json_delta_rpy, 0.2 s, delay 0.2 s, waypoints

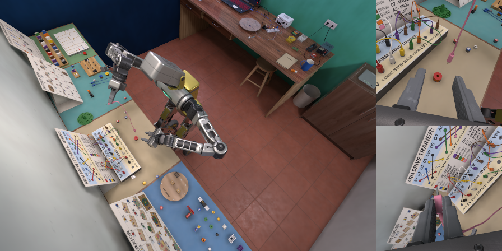R 443 -31 476, 68 18 -71, -47 -64 -61, 11. L 382 125 206, 35 -77 -53, -91 -42 0, 40. Base. Camera 529 603 1245, -35 -31 -88, -76 65 8

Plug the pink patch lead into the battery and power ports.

{"right": {"position": {"x": 0.0, "y": -0.4, "z": -0.1}, "rotation": {"roll": -0.2, "pitch": 0.1, "yaw": 0.0}, "grip": 0.00}, "left": {"position": {"x": 4.6, "y": -41.6, "z": -40.8}, "rotation": {"roll": 8.7, "pitch": 2.2, "yaw": -4.3}}}
